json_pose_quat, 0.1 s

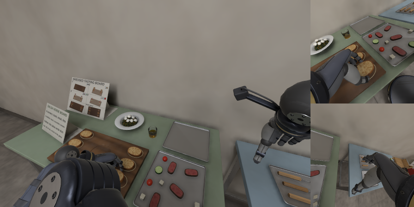R 505 58 328, 0 0 -100, 100 0 0, 96, tips 15 -12 123, 21 106 124, 4 106 125, -13 107 122, -28 104 102. L 164 424 66, 10 -36 -93, -96 -26 0, 32, tips 15 -14 125, 15 -77 125, 6 -44 64, -10 -42 57, -22 -42 52. Base. Camera 107 71 619, 54 67 -51, 78 -63 0
{"right": {"position": [0.505, 0.058, 0.328], "rotation": [0.000, -0.707, -0.707, 0.001], "gripper": 0.096, "thumb": [0.015, -0.012, 0.123], "index": [0.021, 0.106, 0.124], "middle": [0.004, 0.106, 0.125], "ring": [-0.013, 0.107, 0.122], "little": [-0.028, 0.104, 0.102]}, "left": {"position": [0.164, 0.424, 0.066], "rotation": [0.117, 0.780, -0.596, 0.152], "gripper": 0.032, "thumb": [0.015, -0.014, 0.125], "index": [0.015, -0.077, 0.125], "middle": [0.006, -0.044, 0.064], "ring": [-0.010, -0.042, 0.057], "little": [-0.022, -0.042, 0.052]}, "base": [0.000, 0.000, 0.000]}

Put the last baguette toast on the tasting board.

{"left": {"position": [0.164, 0.423, 0.065], "rotation": [0.118, 0.780, -0.595, 0.152], "gripper": 0.017, "thumb": [0.016, -0.021, 0.123], "index": [0.016, -0.069, 0.124], "middle": [0.006, -0.045, 0.064], "little": [-0.022, -0.042, 0.051]}}
